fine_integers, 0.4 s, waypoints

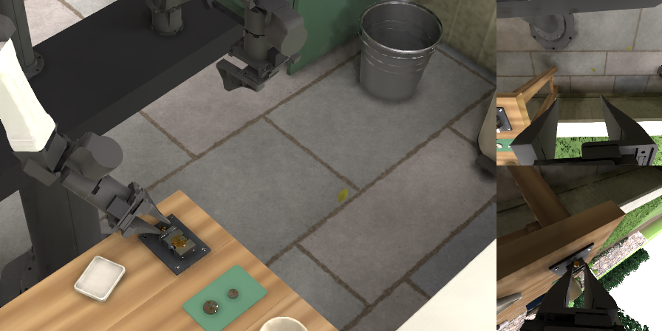R 425 -60 23, 74 38 -56, 4 80 60, 20. L 326 245 122, 2 1 -100, -3 100 1, 75. Camera 1106 -651 1195, -43 51 -75, 73 68 5
42511,-6026,2313,3674,22241,7206,1975,32595,24453,12220,-539,31180,223,7500

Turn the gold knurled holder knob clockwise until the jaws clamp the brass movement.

42497,-6023,2178,728,23474,22,1923,32592,24453,12224,-559,31168,217,7500
